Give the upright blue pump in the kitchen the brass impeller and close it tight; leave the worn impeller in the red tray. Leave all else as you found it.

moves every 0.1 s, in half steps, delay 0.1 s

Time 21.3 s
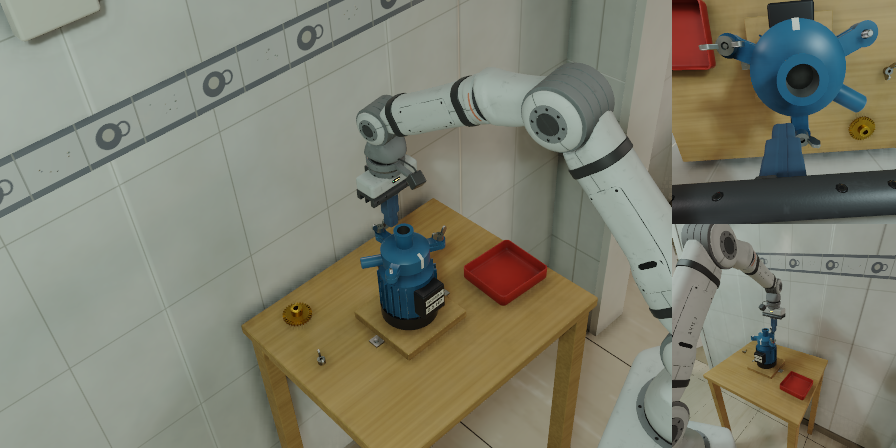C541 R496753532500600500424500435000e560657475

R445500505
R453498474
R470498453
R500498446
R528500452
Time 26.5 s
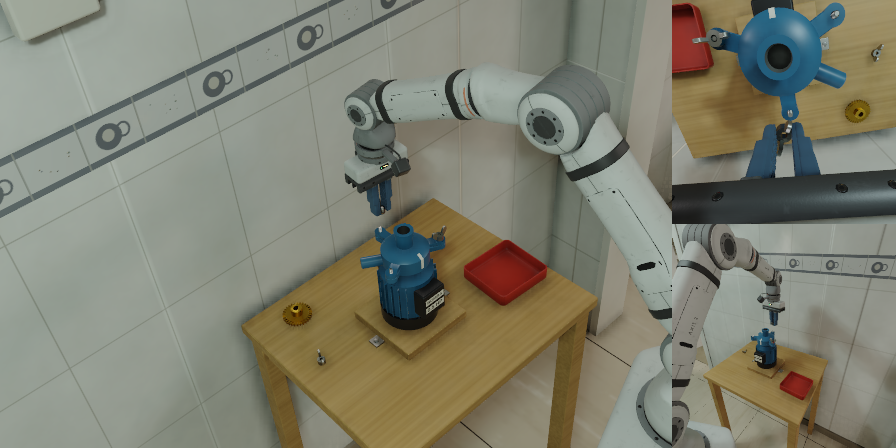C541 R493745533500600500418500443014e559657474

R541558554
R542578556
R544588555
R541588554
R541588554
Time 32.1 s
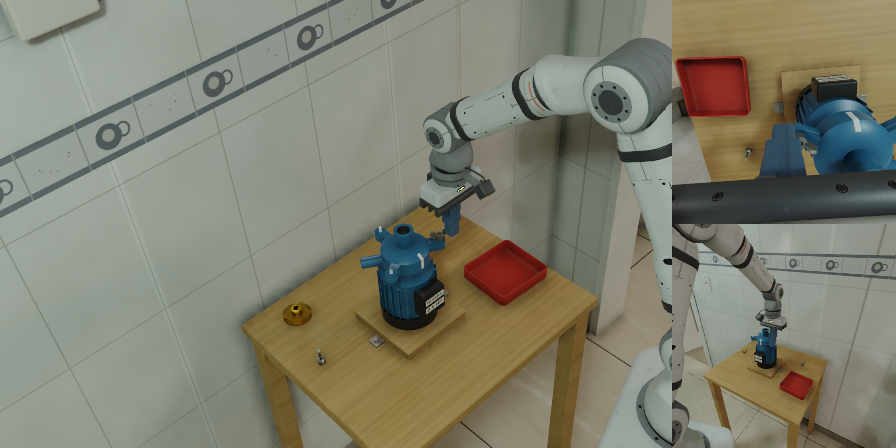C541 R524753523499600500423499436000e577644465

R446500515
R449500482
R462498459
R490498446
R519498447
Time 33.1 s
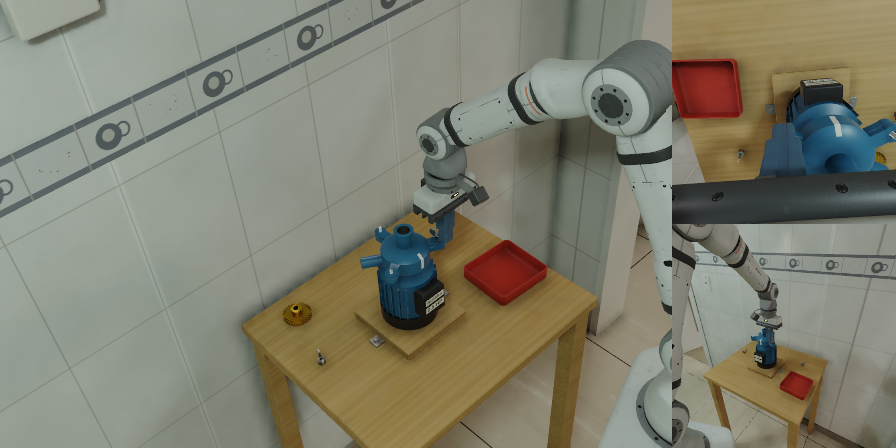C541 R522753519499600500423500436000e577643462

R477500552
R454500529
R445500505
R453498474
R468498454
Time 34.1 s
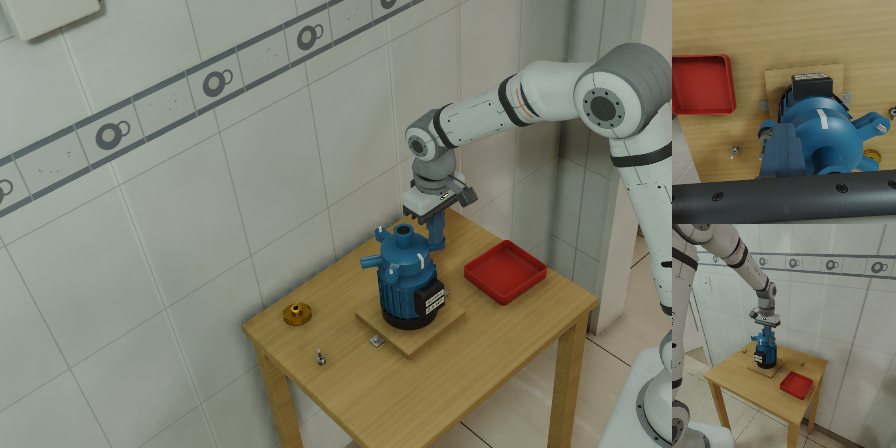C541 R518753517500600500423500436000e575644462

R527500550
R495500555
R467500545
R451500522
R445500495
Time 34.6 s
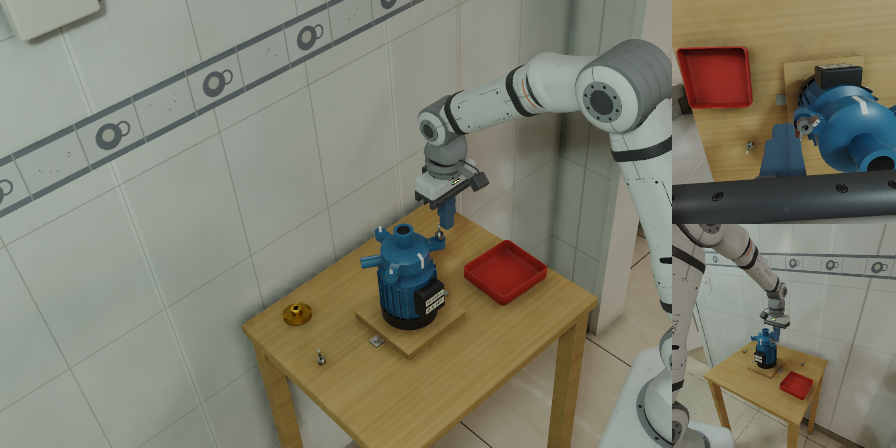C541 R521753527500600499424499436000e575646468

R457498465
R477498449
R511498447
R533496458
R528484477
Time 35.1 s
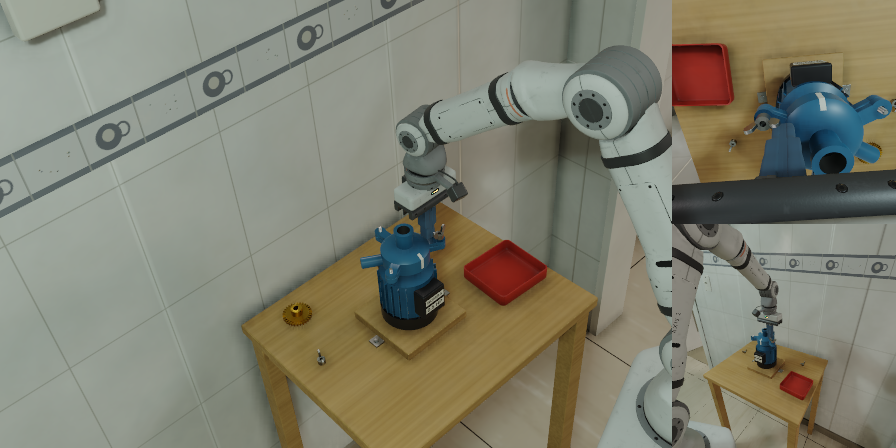C541 R514753519500600500423500436000e572645464

R512474498500500500524
R505480522
R506492539
R505500532
R503500513
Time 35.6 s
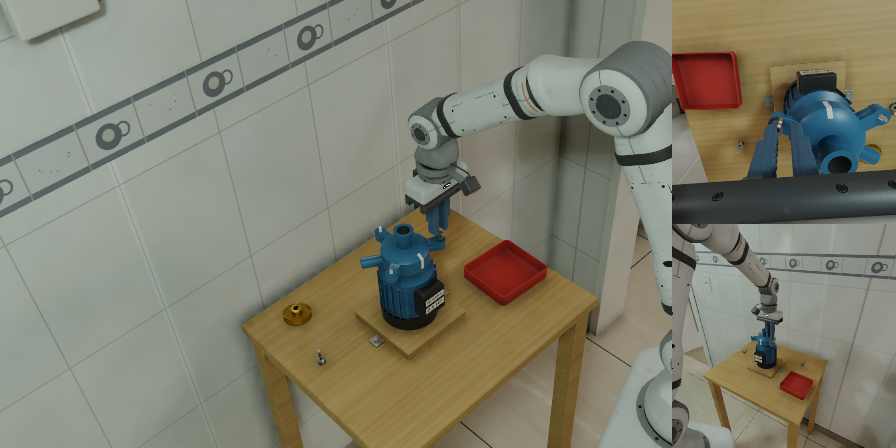C541 R518749521500600500423500436017e576644463

hold
hold
hold
hold
hold
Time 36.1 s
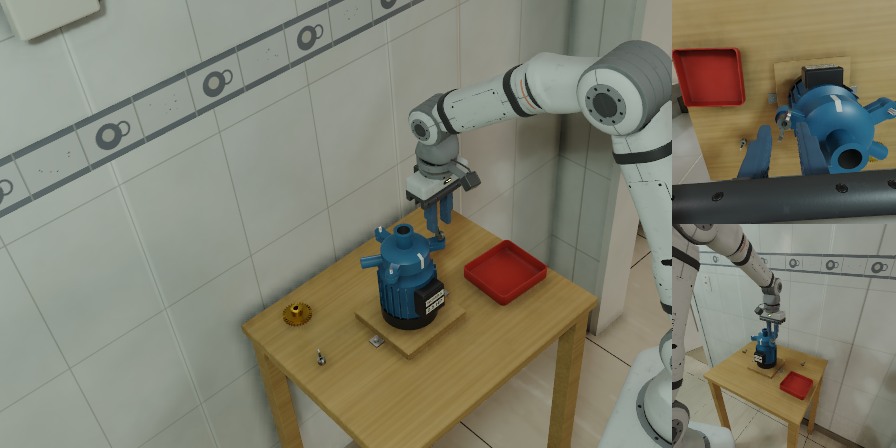C541 R519749522500600500423500436024e576644464

R500508500
R500520500
R500530500
R500534500
R500522500
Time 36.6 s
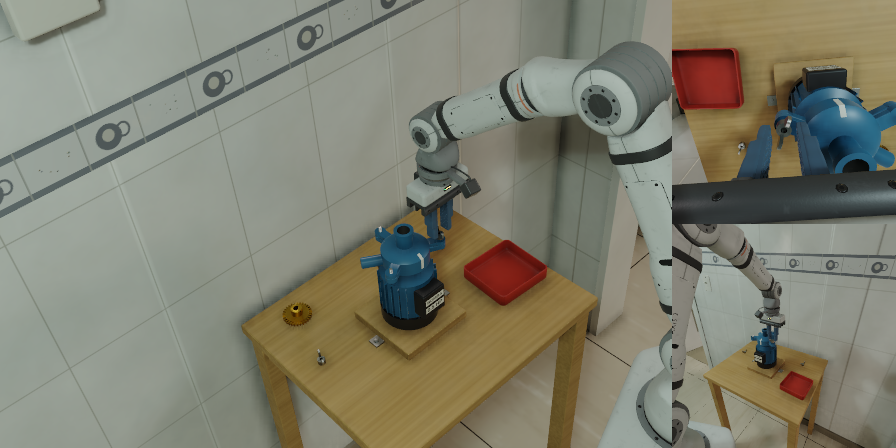C541 R519754522500600500423500436024e574645465

R500508500
hold
R500500500500500500476
hold
hold
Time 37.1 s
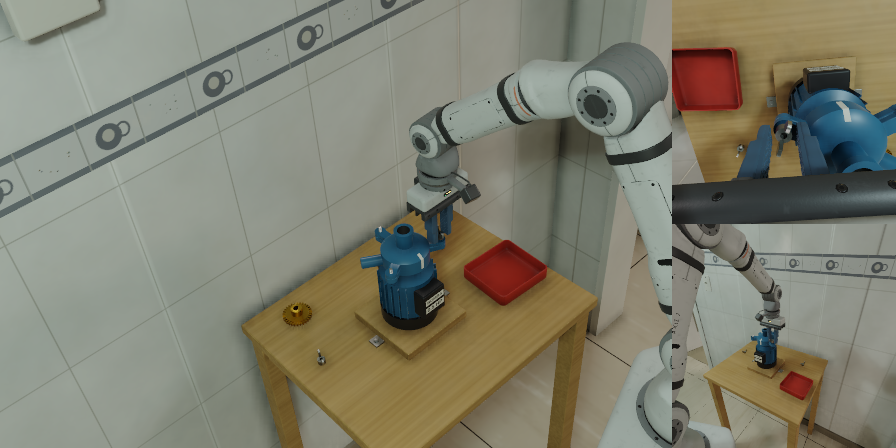C541 R519756522500600500423500436024e573646466

hold
hold
hold
R500498500
R500494500
R500490500
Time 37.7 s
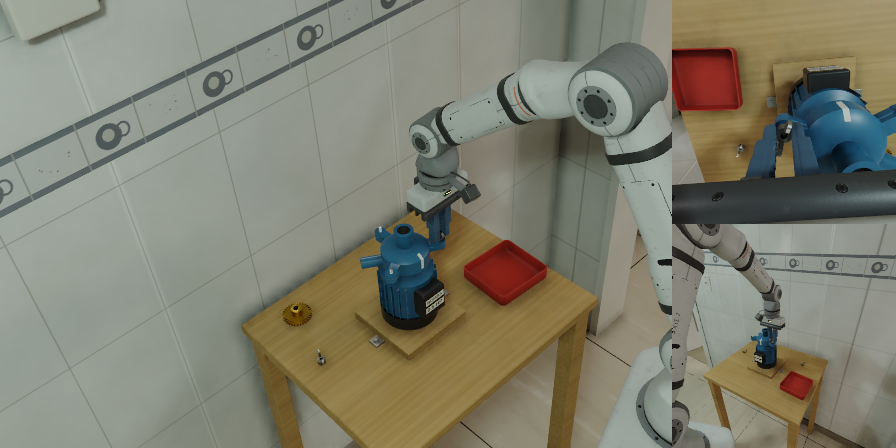C541 R519756522500600500423500436014e573646466

hold
hold
hold
R502480499
R505466496
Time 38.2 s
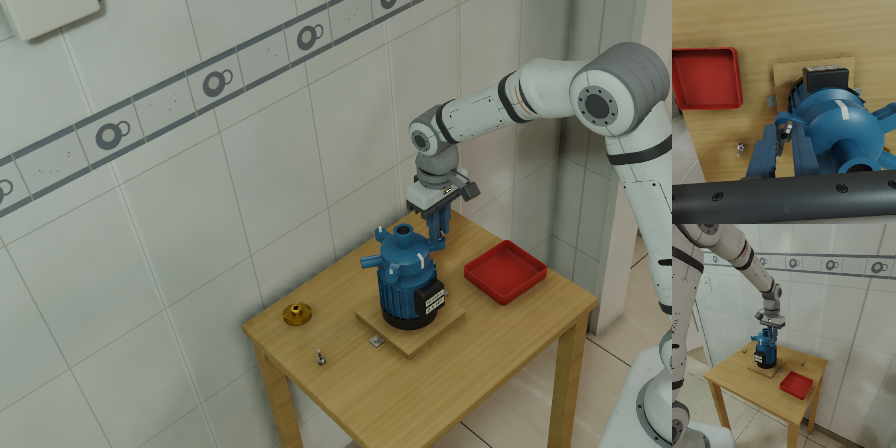C541 R519754522500600500423500436014e574645466

R523472484
R543496471
R566516455
R580532443
R583544441499500498500
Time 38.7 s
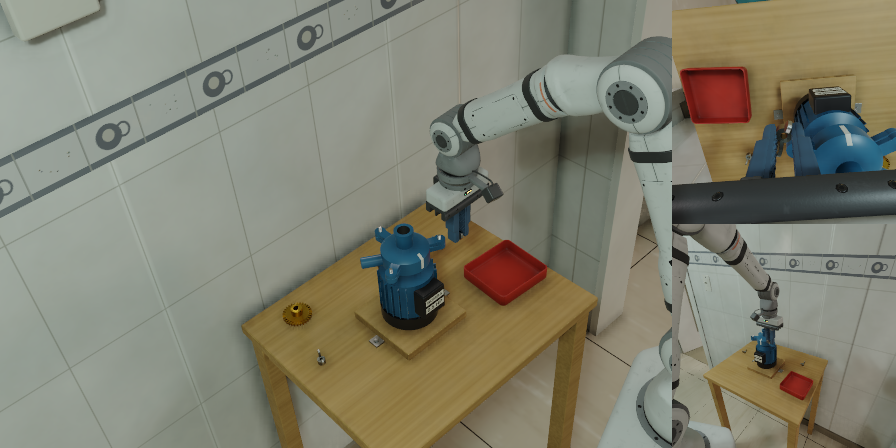C541 R529752515500600500423500436014e581641459

R577556443
R560576457
R540596473500500500500
R518608488
R505612496
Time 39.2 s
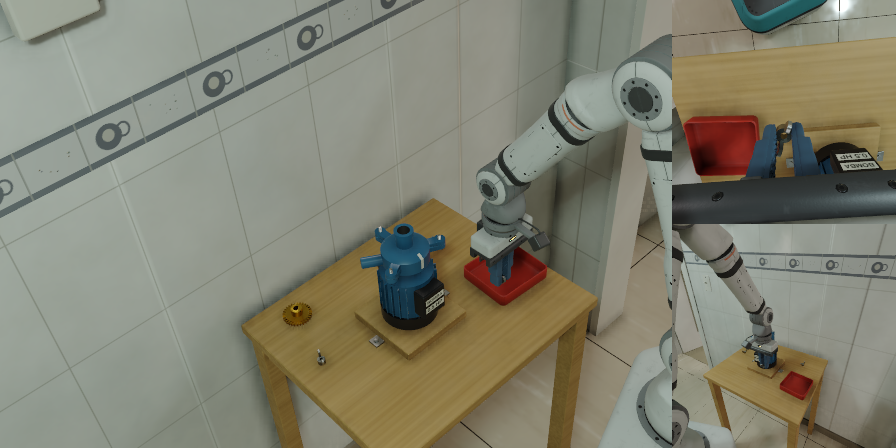C541 R545772504500600500424500436014e584639458

R502614499
R500612500
R500596500
R500576500
R500550500
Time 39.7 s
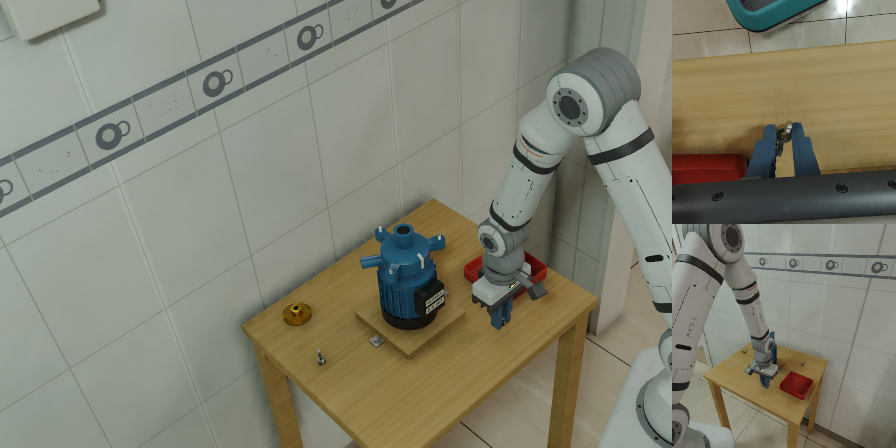C541 R546800503500600500423500436014e569653476

R500530500
R500512500
hold
hold
R500506500500500500512
hold
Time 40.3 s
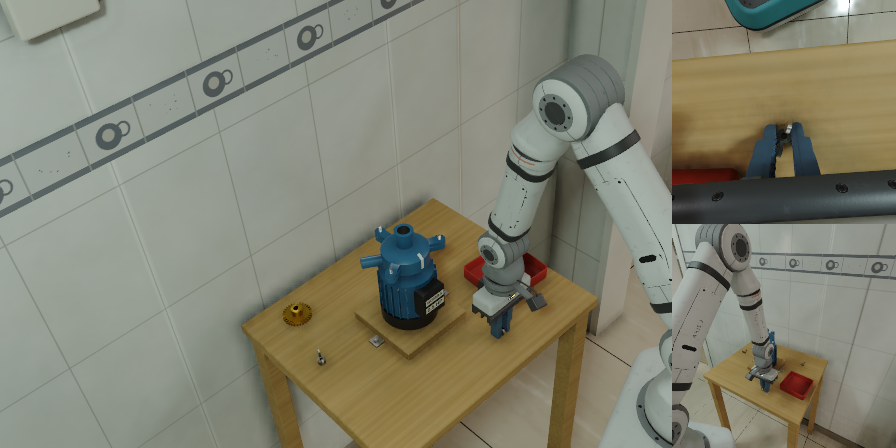C541 R546805503500600500423500436014e565657481

hold
hold
R498486501
R498458501
R500424500500498500500
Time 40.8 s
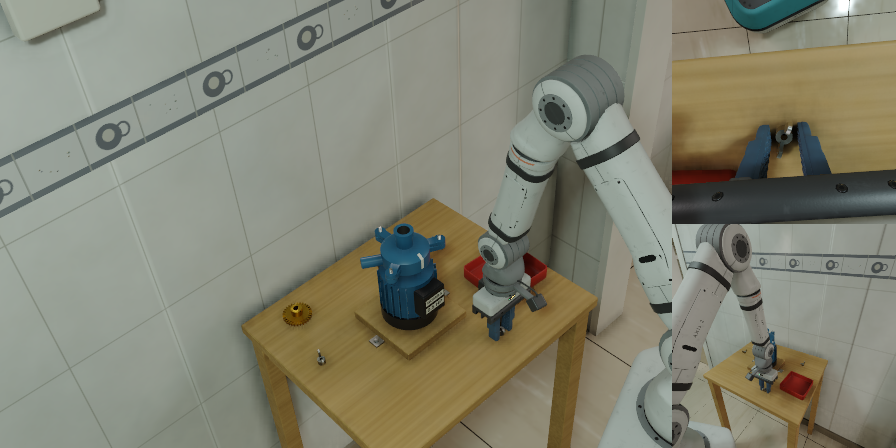C541 R546804504500600500423500436026e566657480

R502400499500494500500
R502390499500494500500
R502388499500494500500
R496388501500494500500
R488390504499494498500
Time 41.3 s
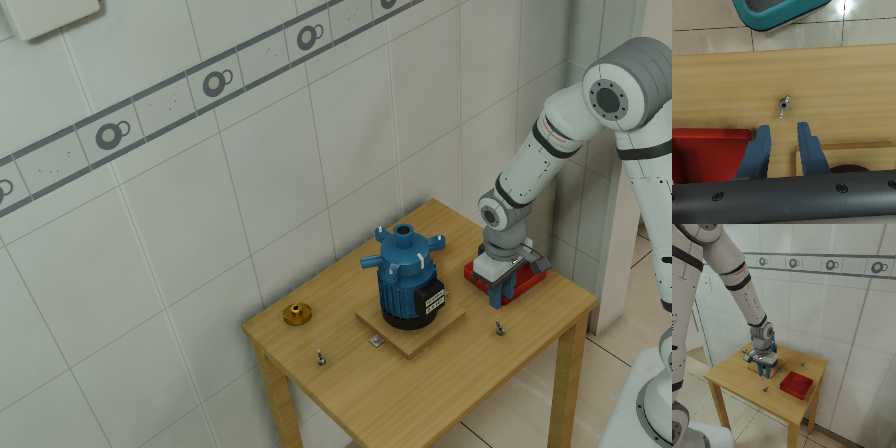C541 R546779503500600500426500433026e579643464

R468400511499492498500
R441414519500492500500
R419432527500492500528
R407448531500494500500
R404458534500494500500
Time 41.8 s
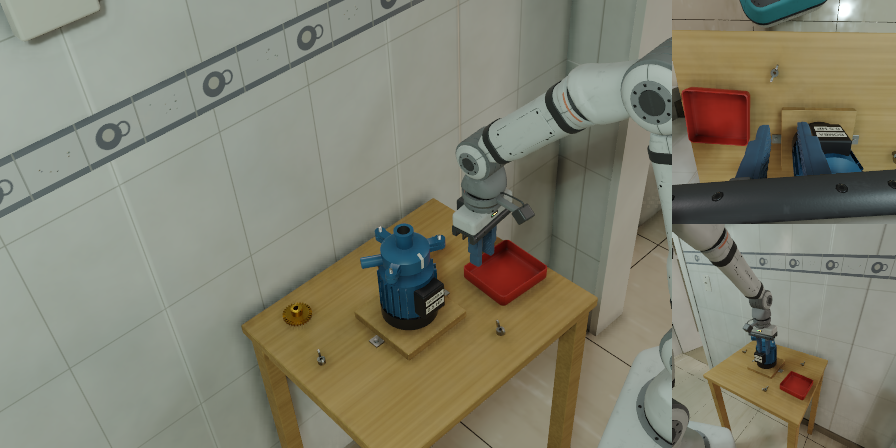C541 R534755507500600500431500428026e585638454

R401458533500494500500
R404460534500492500500
R410466532500494500500
R428482525498494501500
R453504515
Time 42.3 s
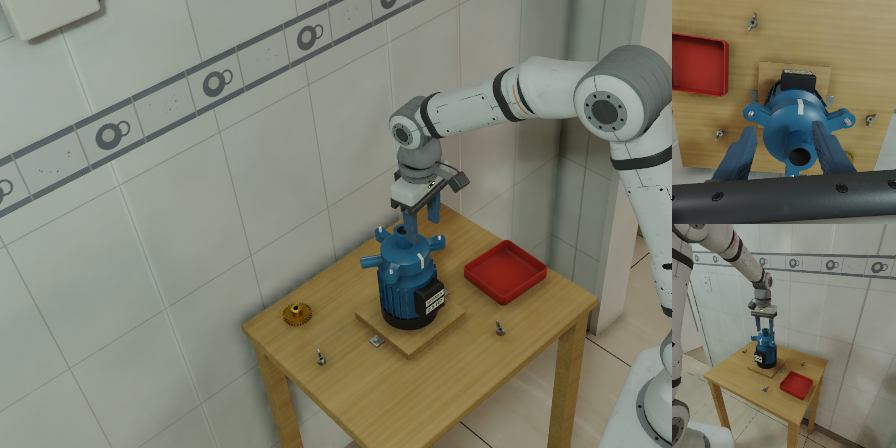C541 R509744516501600500435501424054e572644461

R478524508501498502500
R491538502
R500536500
R500520500
hold
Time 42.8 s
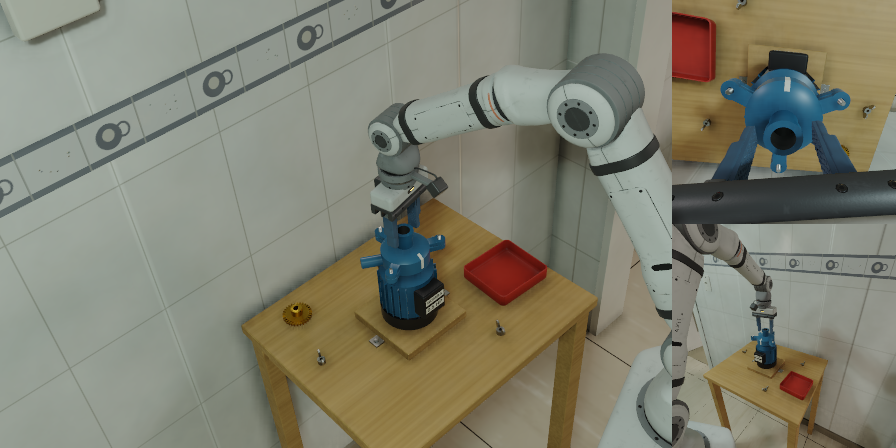C541 R502750518501600500437500423054e566648465

hold
R503500500500500500460
R503500500500500500460
R500500500500500500460
R500498500500500500460
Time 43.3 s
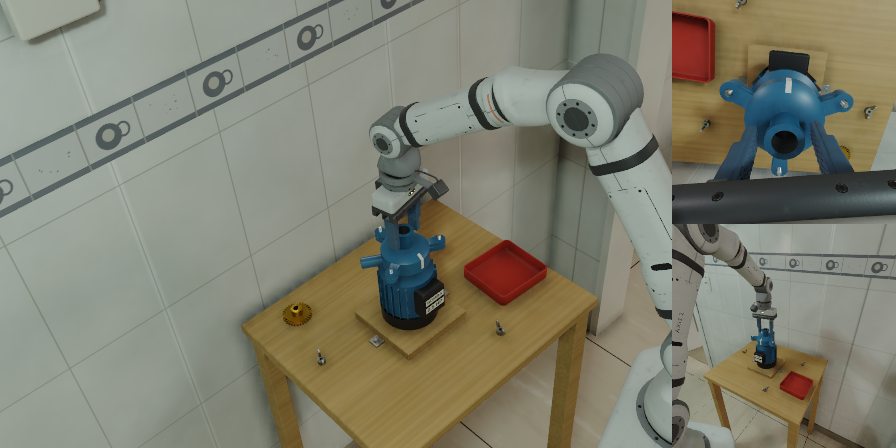C541 R503751518500600500437500423047e566648465

R500500500500500500460
R500500500500500500490
R500500500500500500490
R500500500500500500490
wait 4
R500486500
R500474500
R500464500
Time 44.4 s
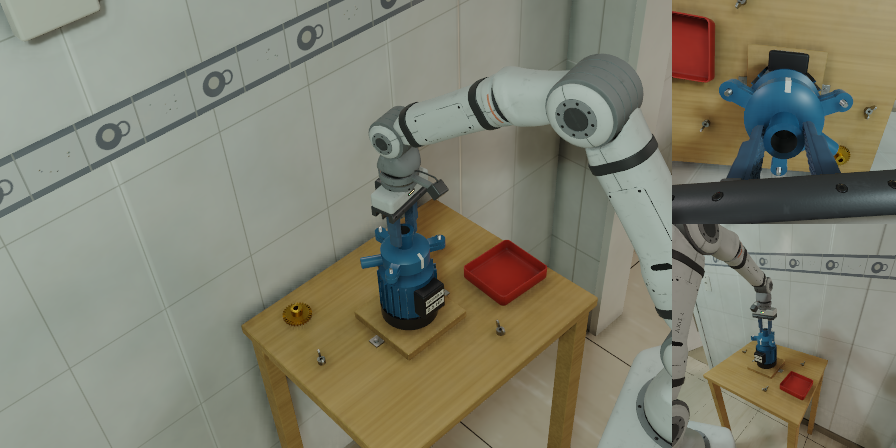C541 R502750518501600500437500423036e566648465

R500458497
R500456487
R496458470
R494470438
R488482412
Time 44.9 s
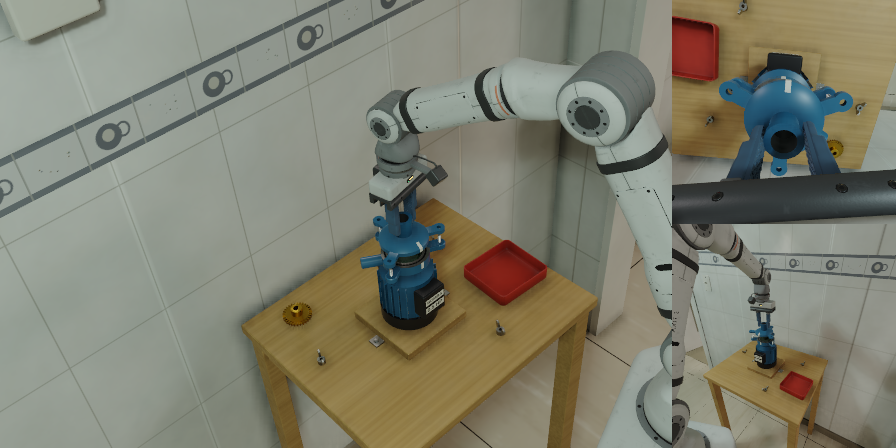C541 R502741515500600500437500423036e569646461

R487494398
R487502395
R487510395
R486516396
R488530399
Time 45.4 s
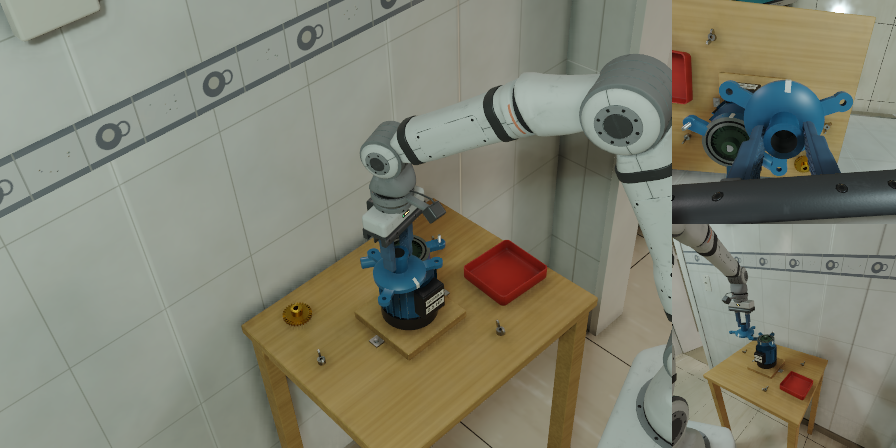C541 R499741490500600500437501423036e573641449

R489544406
R490562421
R490576433
R495590453
R496596470
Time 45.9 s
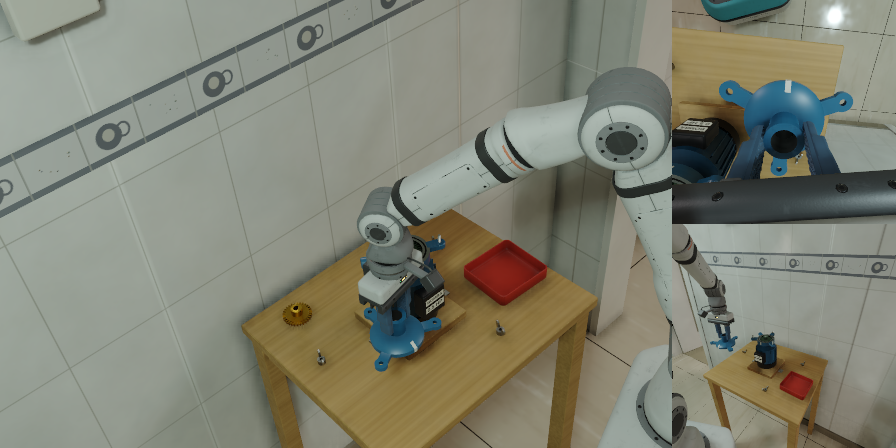C541 R496755467500600500437501423036e568642443

R499600486
R499602496
R502602499
R500596500
R500578500
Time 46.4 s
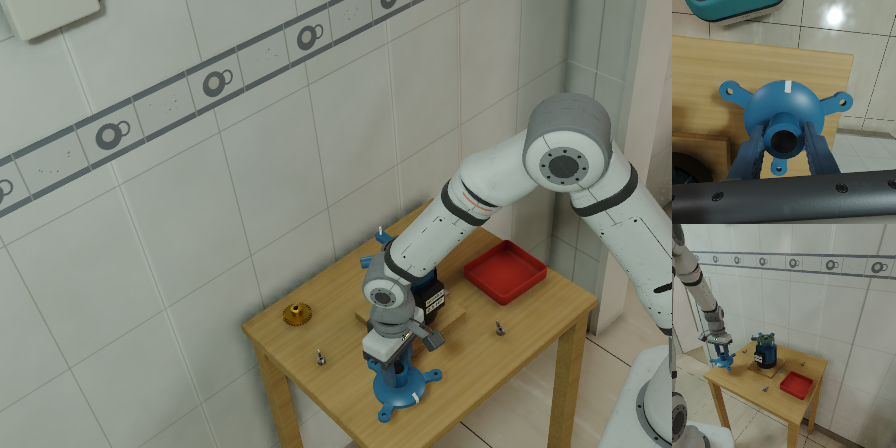C541 R495782462500600500437500423036e552651446

R501556502
R503532500
R502518499
R500506500
hold
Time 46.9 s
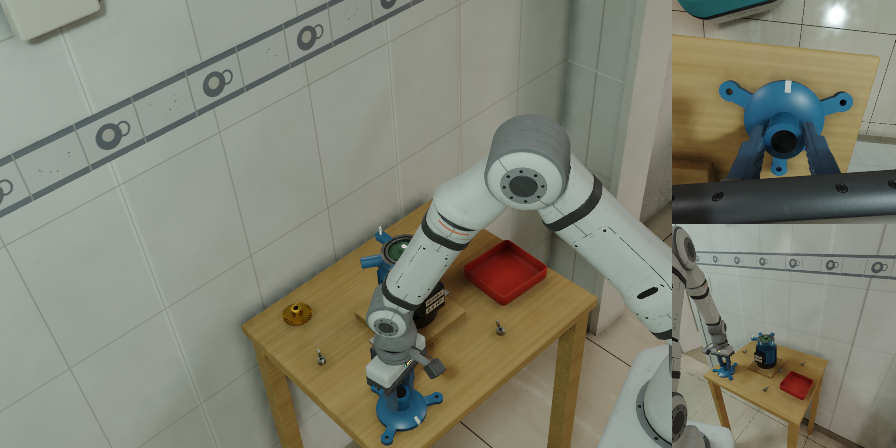C541 R495797462500600500437500423036e543658449

hold
R500506500500500500516
hold
hold
hold
hold
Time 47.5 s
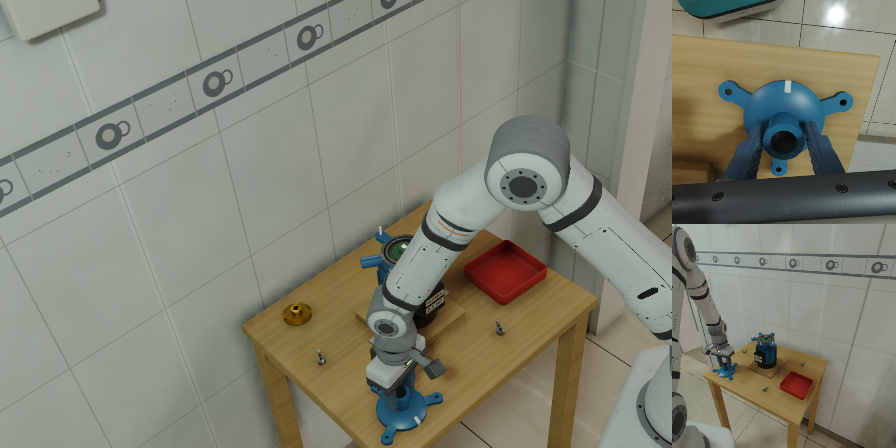C541 R495797462500600500437500423046e542659449

hold
R502484499
R502458499
R501428502500504500500
R501408504500510500500
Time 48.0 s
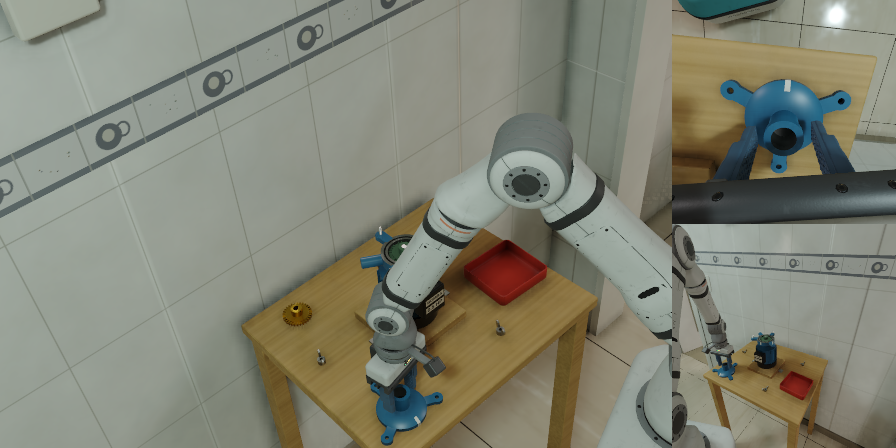C541 R495794462500600500437500423052e545657448

R502398512500516500500
R505396522500518500500
R506400536500518500500
R509410552500518500500
R510422569499520498486
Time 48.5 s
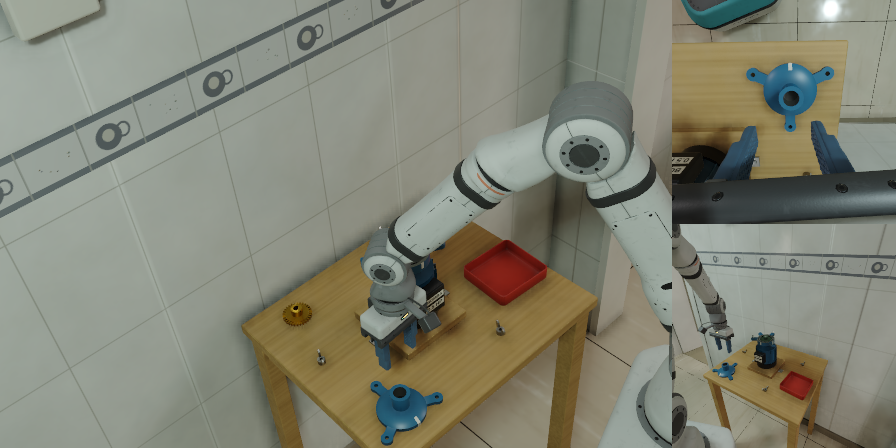C541 R496768467500600500427500432052e561645446

R511432581499520498500
R510446589500518500500
R512458591500516500500
R511468594502514499500
R512472598502514499500
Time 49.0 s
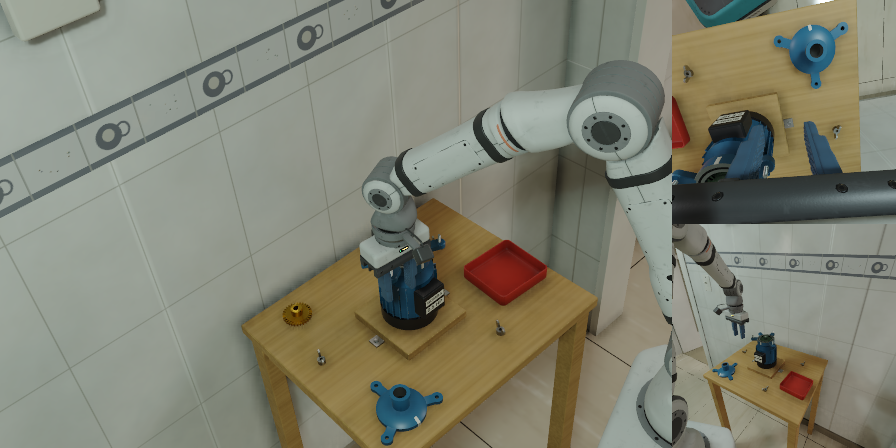C541 R499752488500600499417500445038e569643451

R515476601500516500500
R515484601500518500500
R513500587502518499500
R508516561503516500500
R505520535501510502500
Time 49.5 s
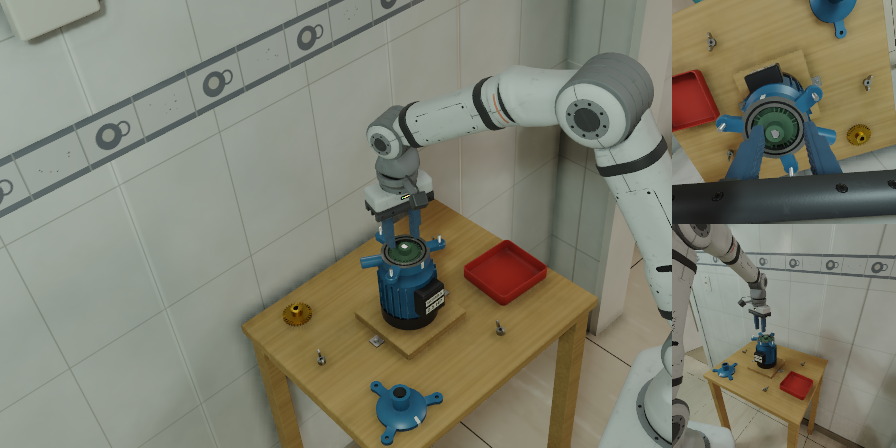C541 R502747513501600499409500458038e568647462

R503512513
R500504503
hold
hold
hold
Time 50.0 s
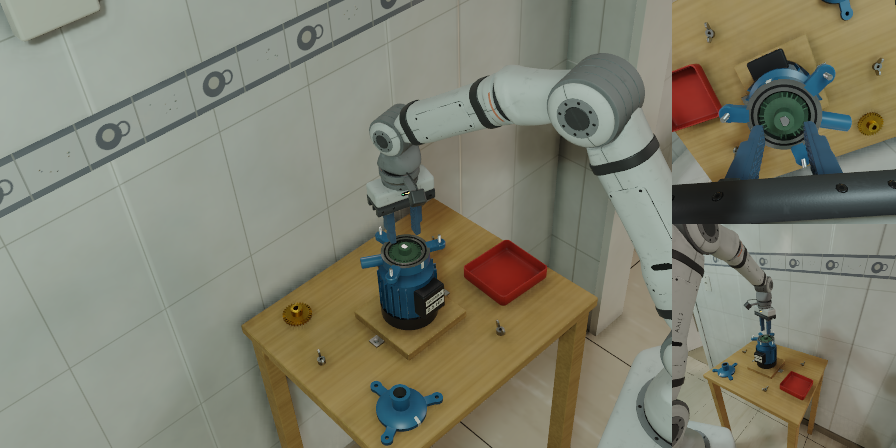C541 R502750518500600500408500462038e566648465

R502518499500494500500
R502538499502490499500
R500548500502492499500
R500540500500496500500
R501524502
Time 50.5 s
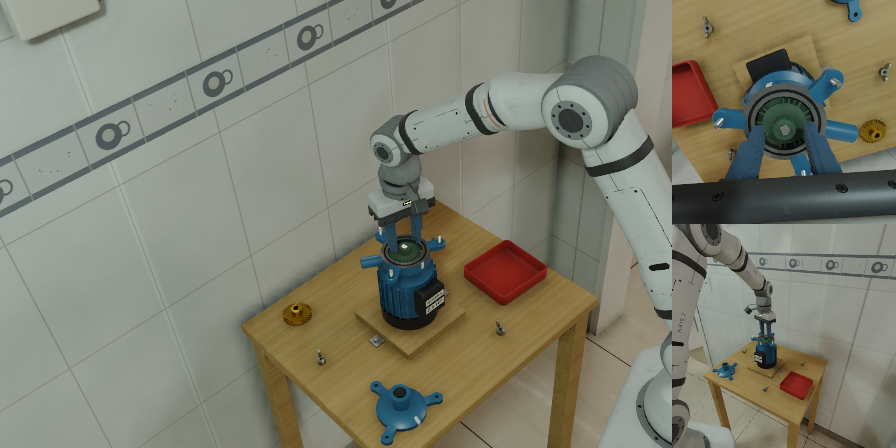C541 R503755518500600500409500458038e564650466

hold
R500500500
R500498497500500500462
hold
R500500500
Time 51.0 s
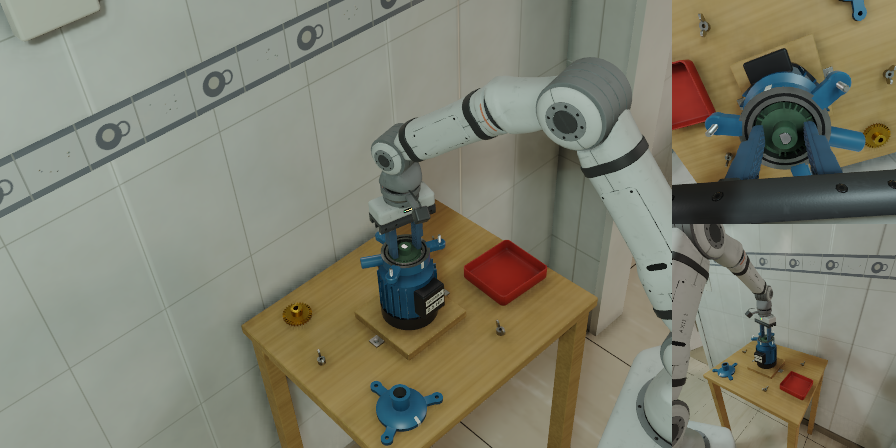C541 R503759518500600500410500457036e564651467

hold
hold
hold
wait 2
R500488500
R500478500
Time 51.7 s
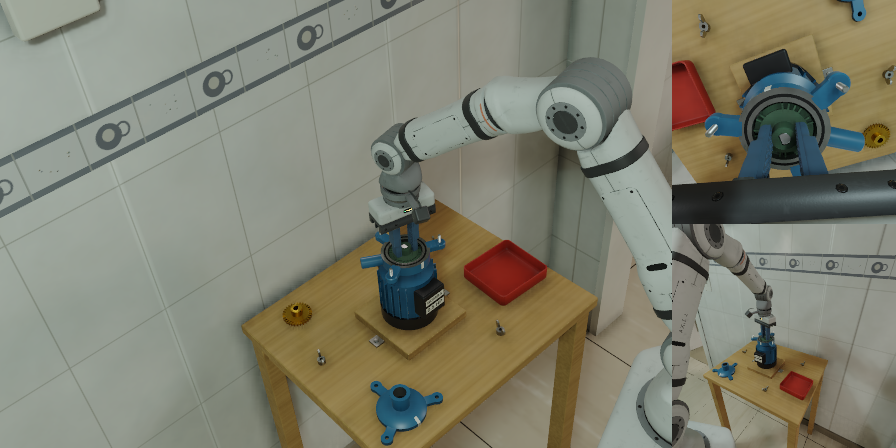C541 R503759518500600500410500457023e564651467

R500466500
R501460502
R501454502
R504458502
R518470506
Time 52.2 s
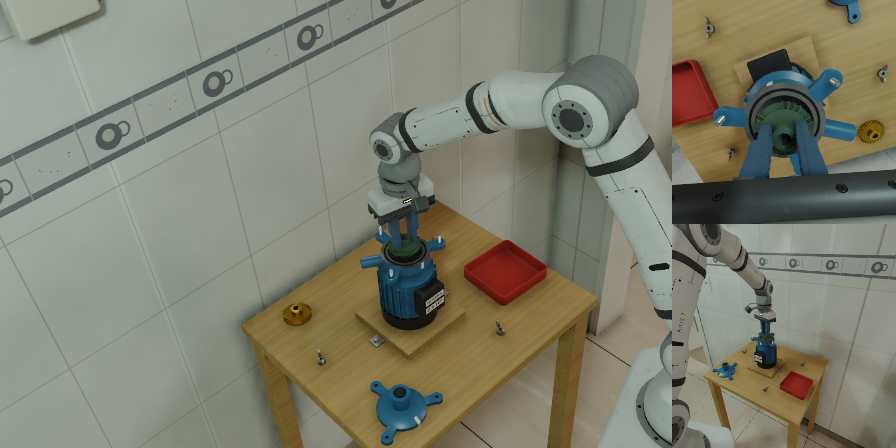C541 R502752518500600500410500457023e566649465

R534482514
R562492529
R587498541
R600500545
R602500547
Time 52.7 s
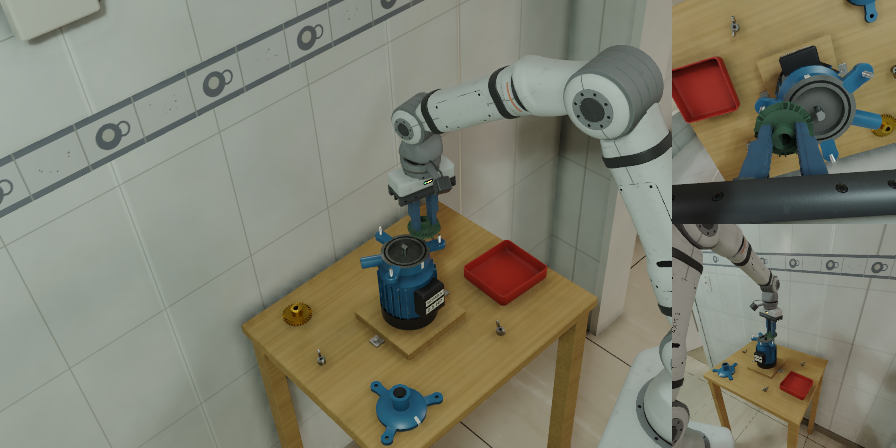C541 R515748524500600500410500457023e573645465

R602504547502502499500
R600512548
R596528546
R591544543
R576566537499502498500
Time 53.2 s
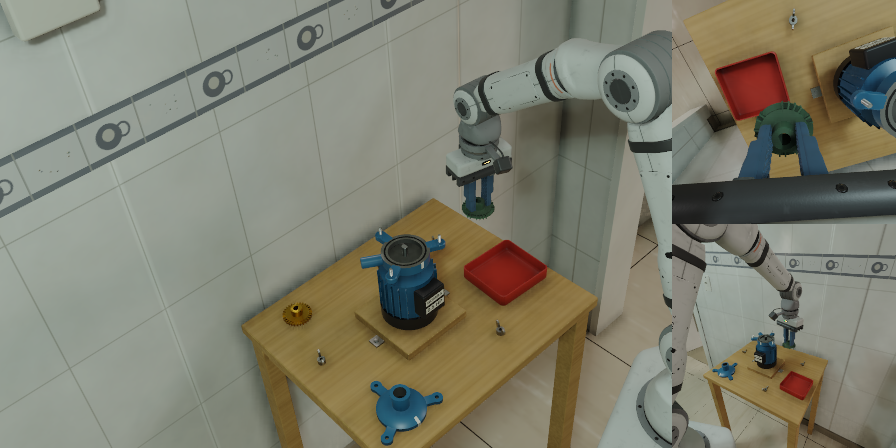C541 R541751536500600500409500458023e584643469

R559584529
R538600518
R522604511
R508590504
R503566500
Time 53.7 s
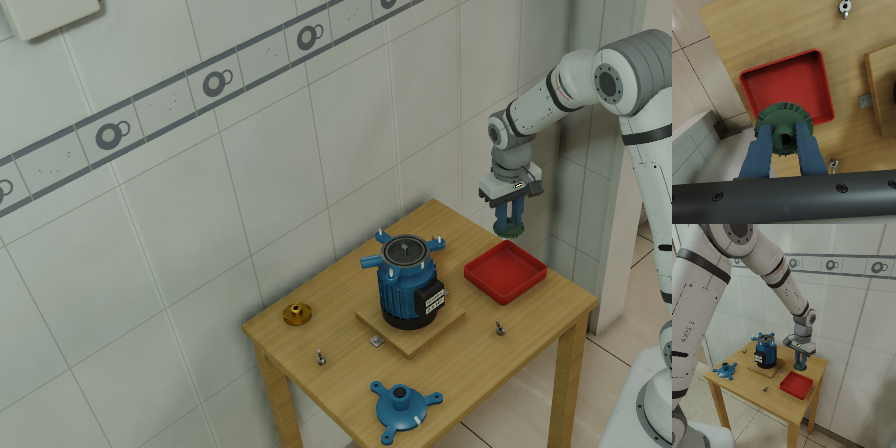C541 R555774543500600499409500458023e584650482

R502534499
R502510499
hold
hold
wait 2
R500520500
